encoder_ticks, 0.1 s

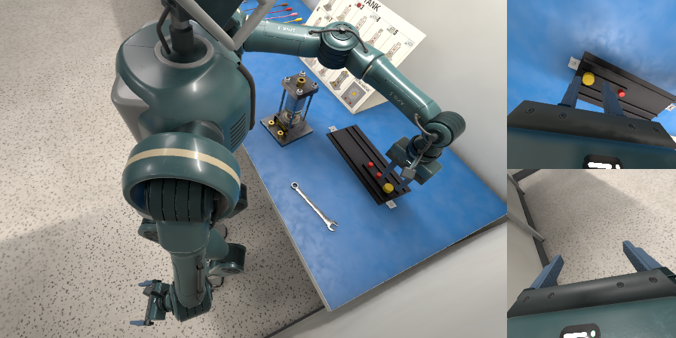R joints 1 24 -114 36 -79 43 -166, -183 -311 478, -82 -1 -57, -1 100 0, 110. L joints 95 -6 -104 46 -77 83 -91, 562 -43 967, 1 0 -100, -61 79 -1, 38. Torso joints 406. Base. Camera 134 -428 1568, 6 55 -84, 100 2 9
2060,2322,751,2459,1150,2536,160,110,3131,1979,870,2575,1170,2992,1011,38,406,0,0,2048

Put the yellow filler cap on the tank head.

2060,2322,751,2458,1150,2536,160,110,3121,1966,866,2546,1165,2983,1017,38,406,0,0,2048
